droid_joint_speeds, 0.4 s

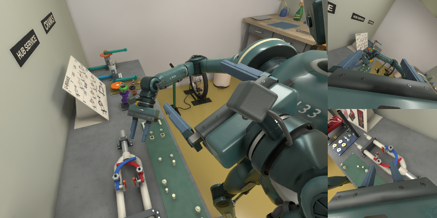R joints 54 54 -57 106 -93 57 -23, 501 -146 1015, 30 62 -73, 90 -44 0, 40. L joints 54 14 2 139 -100 91 38, 338 69 1357, 38 -92 -7, -85 -37 38, 110. Torso joints 462. Base. Camera 404 309 1518, -1 -77 -63, -100 6 -5

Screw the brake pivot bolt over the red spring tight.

[-0.09, 0.02, 0.06, -0.07, 0.22, -0.08, -0.35, 0.64, 0.00, 0.00, 0.00, 0.00, 0.00, 0.00, 0.00, 0.00, 0.000, 0.000, 0.000, 0.000]
